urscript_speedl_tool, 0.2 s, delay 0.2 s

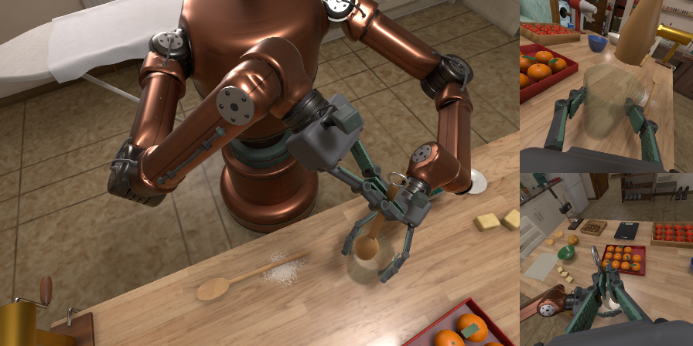R 150 445 223, 63 62 -47, -60 0 -80, 3. L 162 728 232, -60 41 -68, -75 0 66, 84. Camera 1571, -9 83 55, 99 11 0

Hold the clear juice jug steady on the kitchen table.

speedl(in_tool([0.000, -0.006, 0.003, 0.00, 0.00, 0.00]), a=5) # right
rq_move(255) # right
speedl(in_tool([0.000, 0.000, 0.000, 0.00, 0.00, 0.00]), a=5) # left
rq_move(111) # left
